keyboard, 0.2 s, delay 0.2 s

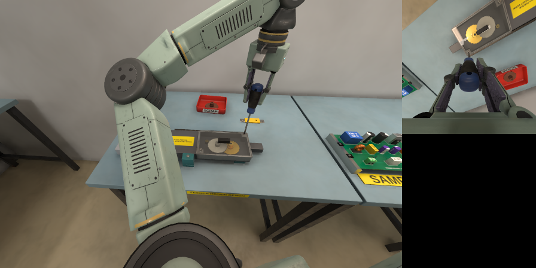R 169 243 408, 0 100 0, -83 0 56, 31. Base. Head -17 45. Camera 459, 0 71 71, 100 0 0

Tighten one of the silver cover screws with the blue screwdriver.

> a1 r1 s1 q24 x30
